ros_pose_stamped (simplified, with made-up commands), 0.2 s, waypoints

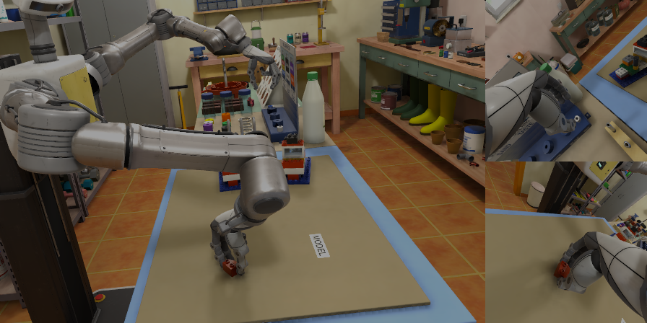R 535 -491 24, 0 0 -100, -56 83 0, 29, tips 15 27 134, 26 72 136, 6 72 136, -11 43 71. L 684 271 228, 0 0 -100, -98 21 0, 44, tips 14 -21 134, 26 -81 135, 7 -81 135, -11 -44 71. Base. Camera 575 -1170 520, 0 93 -37, 99 -4 -9
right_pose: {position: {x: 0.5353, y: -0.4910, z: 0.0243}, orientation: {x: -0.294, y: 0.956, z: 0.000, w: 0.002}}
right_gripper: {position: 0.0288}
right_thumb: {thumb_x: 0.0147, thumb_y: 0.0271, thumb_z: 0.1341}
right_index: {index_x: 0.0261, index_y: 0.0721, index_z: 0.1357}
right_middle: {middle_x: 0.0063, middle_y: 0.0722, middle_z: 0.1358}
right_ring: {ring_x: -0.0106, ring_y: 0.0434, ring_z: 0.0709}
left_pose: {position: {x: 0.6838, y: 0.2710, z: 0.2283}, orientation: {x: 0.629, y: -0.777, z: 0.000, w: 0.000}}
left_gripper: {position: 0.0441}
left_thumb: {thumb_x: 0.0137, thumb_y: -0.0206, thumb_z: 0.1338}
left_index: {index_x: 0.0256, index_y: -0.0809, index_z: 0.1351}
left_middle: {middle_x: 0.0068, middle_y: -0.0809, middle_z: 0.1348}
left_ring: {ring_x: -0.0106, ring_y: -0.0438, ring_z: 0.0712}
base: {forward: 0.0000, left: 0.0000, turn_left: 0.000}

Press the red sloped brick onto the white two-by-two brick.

right_pose: {position: {x: 0.5353, y: -0.4910, z: 0.0244}, orientation: {x: -0.294, y: 0.956, z: 0.000, w: 0.002}}
right_gripper: {position: 0.0142}
right_thumb: {thumb_x: 0.0152, thumb_y: 0.0340, thumb_z: 0.1327}
right_index: {index_x: 0.0254, index_y: 0.0695, index_z: 0.1354}
right_middle: {middle_x: 0.0063, middle_y: 0.0684, middle_z: 0.1343}
right_ring: {ring_x: -0.0106, ring_y: 0.0436, ring_z: 0.0706}
left_pose: {position: {x: 0.6837, y: 0.2711, z: 0.2284}, orientation: {x: 0.629, y: -0.777, z: 0.000, w: 0.000}}
left_gripper: {position: 0.0439}
left_thumb: {thumb_x: 0.0134, thumb_y: -0.0200, thumb_z: 0.1338}
left_index: {index_x: 0.0258, index_y: -0.0815, index_z: 0.1352}
left_ring: {ring_x: -0.0107, ring_y: -0.0441, ring_z: 0.0705}
base: {forward: -0.0001, left: -0.0002, turn_left: 0.000}
